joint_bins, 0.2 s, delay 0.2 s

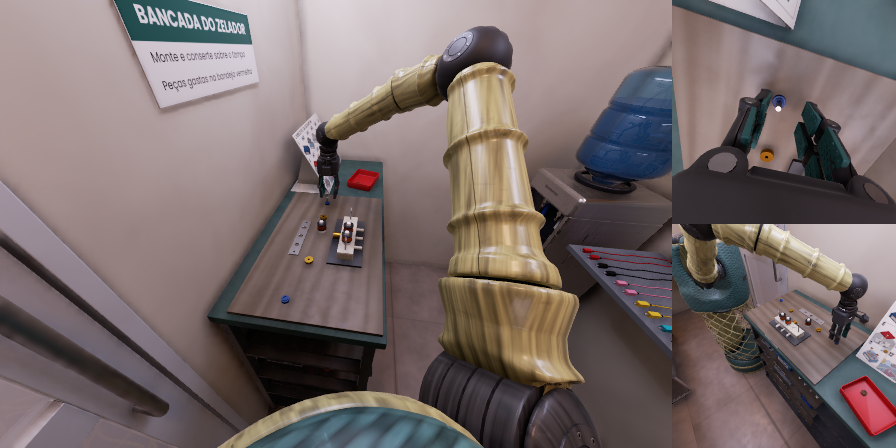R joints 137 36 13 83 -41 -61 51, 820 -485 74, 0 0 -100, -69 -73 0, 42. Torso joints 563. Head -34 38. Camera 123 -49 544, 65 -44 -62, -56 -83 0

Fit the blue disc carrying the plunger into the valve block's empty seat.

128 128 128 128 128 128 128 96 127 128 128
